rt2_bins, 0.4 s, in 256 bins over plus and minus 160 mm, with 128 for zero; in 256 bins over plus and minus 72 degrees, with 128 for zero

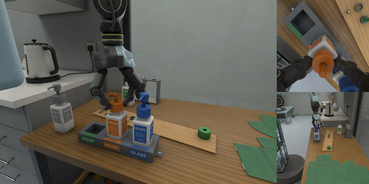R 493 17 164, 1 0 -100, 72 -69 1, 38, tips 0 -31 176, 30 98 176, 0 30 178, -30 95 176. Base. Camera 130 -193 339, 89 33 -32, 35 -94 0

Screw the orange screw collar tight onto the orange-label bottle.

0 128 127 128 128 128 153 167 128 121 128 128 139 121 128 135 128 128 140 121 128 128 128
